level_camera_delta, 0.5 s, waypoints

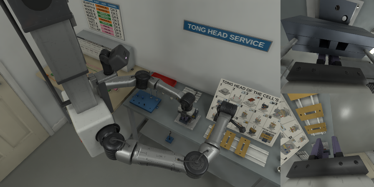R 365 1008 615, 0 100 0, -57 0 -82, 28. L 206 1134 791, 0 100 0, 82 0 -57, 12. Base. Camera 1215, -6 74 67, 100 8 0

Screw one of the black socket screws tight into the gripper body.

R499500500 L501500491500500500500 B500500500
